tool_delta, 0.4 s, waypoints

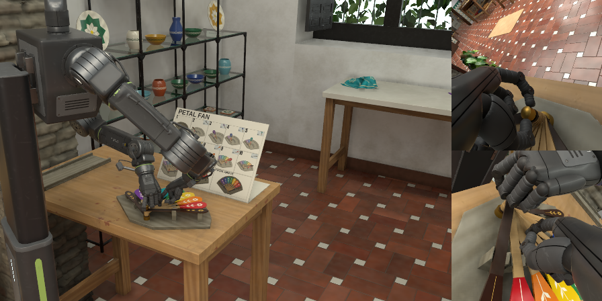R -157 754 1429, -1 100 0, -93 -1 36, 0, tips 27 66 79, 25 92 101, 4 34 54, -8 31 49, -19 32 45. L -248 749 1395, 0 100 0, -41 0 91, 3, tips 7 -27 91, 23 -48 92, 5 -38 62, -9 -35 55, -18 -33 49. Base. Camera 1639, 1 36 93, 100 -2 0

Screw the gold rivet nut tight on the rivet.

R500499502501500500500t501499500i499495502m500500500r500500501l500500500 L500499500500500500507t508505500i494495500m500500500r500500500l500500500 B500500500
